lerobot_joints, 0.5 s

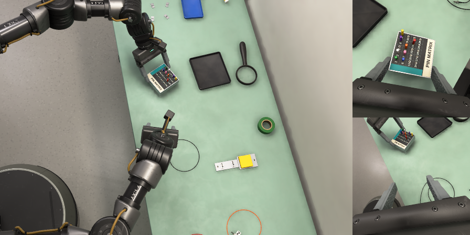R joints 90 11 -85 70 -58 6 -101, 655 43 164, 19 58 -79, 95 -31 0, 70. L joints 76 35 -78 47 -64 17 -141, 703 314 34, 26 -51 -82, -89 -46 0, 89. Torso joints 735. Camera 476 -463 1566, 16 35 -92, 98 -20 9
{"right_j1.pos": 90.0, "right_j2.pos": 10.7, "right_j3.pos": -84.8, "right_j4.pos": 69.7, "right_j5.pos": -58.4, "right_j6.pos": 6.4, "right_j7.pos": -101.5, "right_grip.pos": 63, "left_j1.pos": 76.5, "left_j2.pos": 34.9, "left_j3.pos": -77.9, "left_j4.pos": 46.7, "left_j5.pos": -64.1, "left_j6.pos": 16.9, "left_j7.pos": -141.0, "left_grip.pos": 81, "t1.pos": 734.9}

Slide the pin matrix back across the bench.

{"right_j1.pos": 90.0, "right_j2.pos": 10.7, "right_j3.pos": -84.8, "right_j4.pos": 69.6, "right_j5.pos": -58.4, "right_j6.pos": 6.4, "right_j7.pos": -101.5, "right_grip.pos": 63, "left_j1.pos": 76.2, "left_j2.pos": 33.9, "left_j3.pos": -79.2, "left_j4.pos": 43.6, "left_j5.pos": -63.3, "left_j6.pos": 18.4, "left_j7.pos": -142.7, "left_grip.pos": 97, "t1.pos": 734.9}
